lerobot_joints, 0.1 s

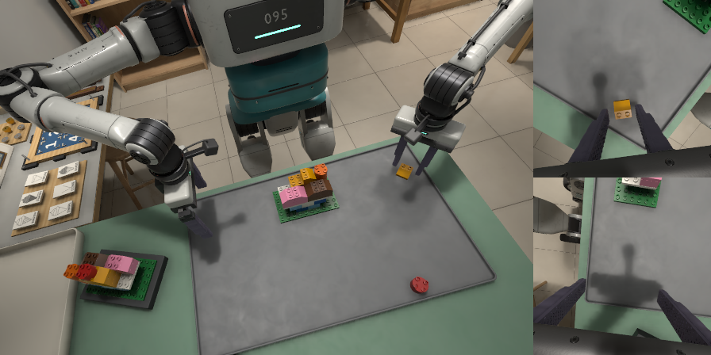R joints 101 64 -104 122 -88 84 -33, 379 -272 882, 0 0 -100, 100 0 0, 128. L joints 102 59 -117 121 87 -73 13, 380 258 827, 0 0 -100, -74 -67 0, 47. Torso joints 321. Base. Camera 718 -96 1470, -54 -1 -84, 21 97 -15
{"right_j1.pos": 101.2, "right_j2.pos": 64.0, "right_j3.pos": -103.9, "right_j4.pos": 121.8, "right_j5.pos": -87.7, "right_j6.pos": 84.4, "right_j7.pos": -33.1, "right_grip.pos": 100, "left_j1.pos": 102.3, "left_j2.pos": 59.2, "left_j3.pos": -116.7, "left_j4.pos": 121.1, "left_j5.pos": 86.8, "left_j6.pos": -73.0, "left_j7.pos": 13.4, "left_grip.pos": 37, "t1.pos": 321.0, "forward.pos": 0.0, "left.pos": 0.0, "turn_left.pos": 0.0}

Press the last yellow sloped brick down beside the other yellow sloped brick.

{"right_j1.pos": 101.2, "right_j2.pos": 64.0, "right_j3.pos": -103.9, "right_j4.pos": 121.8, "right_j5.pos": -87.7, "right_j6.pos": 84.4, "right_j7.pos": -33.0, "right_grip.pos": 100, "left_j1.pos": 100.2, "left_j2.pos": 58.7, "left_j3.pos": -117.4, "left_j4.pos": 120.5, "left_j5.pos": 84.7, "left_j6.pos": -71.2, "left_j7.pos": 14.4, "left_grip.pos": 37, "t1.pos": 321.0, "forward.pos": -0.1, "left.pos": 0.0, "turn_left.pos": 0.0}
